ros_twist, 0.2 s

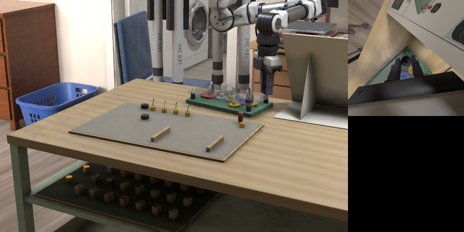R 714 -67 62, 0 1 -100, 100 2 0, 27. Base. Camera 2339 -992 604, -89 33 -32, 35 94 -1

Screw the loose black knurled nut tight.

twist: {linear: {x: 0.000, y: 0.000, z: 0.000}, angular: {x: 0.00, y: 0.00, z: -0.69}}
gripper: {position: 0.000}
cmd_vel: {linear: {x: 0.000, y: 0.000}, angular: {z: 0.00}}
